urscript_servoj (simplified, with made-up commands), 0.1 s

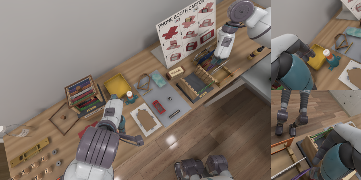R joints 124 31 -75 85 117 -104 -87, 727 -77 141, 10 -8 -99, -84 52 -13, 0, tips 22 43 153, 24 73 155, 8 54 93. L joints 21 71 58 135 84 -101 29, 469 475 240, 0 0 -100, -100 0 0, 119, tips 21 14 152, 30 -130 154, 6 -130 154. Torso joints 281. Base. Camera 346 375 790, 39 4 -92, -13 -99 -10
right: servoj([2.1565, 0.5361, -1.3160, 1.4802, 2.0418, -1.8213, -1.5239])
right: rq_move(255)
right: set_thumb([0.022, 0.043, 0.153])
right: set_index([0.024, 0.073, 0.155])
right: set_middle([0.008, 0.054, 0.093])
left: servoj([0.3582, 1.2370, 1.0095, 2.3566, 1.4731, -1.7582, 0.5006])
left: rq_move(0)
left: set_thumb([0.021, 0.014, 0.152])
left: set_index([0.030, -0.130, 0.154])
left: set_middle([0.006, -0.130, 0.154])
set_torso([0.281])
set_base([0.000, 0.000, 0.0000])

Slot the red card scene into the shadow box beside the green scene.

right: servoj([2.2615, 0.4604, -1.5010, 1.3053, 2.1648, -1.9509, -1.9000])
right: set_thumb([0.022, 0.044, 0.153])
right: set_index([0.024, 0.072, 0.155])
right: set_middle([0.008, 0.053, 0.092])
left: servoj([0.3589, 1.2363, 1.0104, 2.3552, 1.4743, -1.7583, 0.4997])
set_base([0.000, 0.000, -0.0001])
